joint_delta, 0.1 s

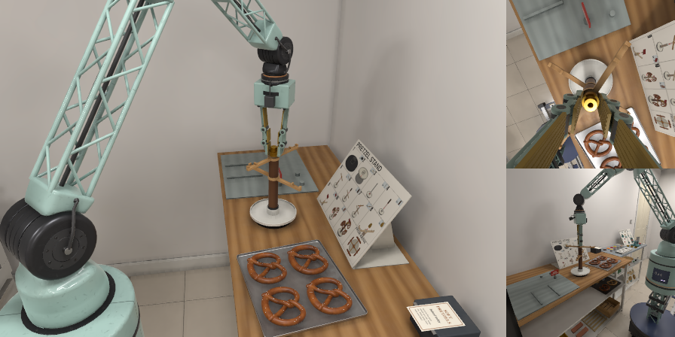R joints 47 32 98 0 49 161, 553 -567 297, 0 0 -100, -48 -88 0, 31. Torso joints 155. Base. Camera -647 -336 862, 88 -11 -47, -14 -99 -2

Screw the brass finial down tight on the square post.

R500500500500500560511 B500500500
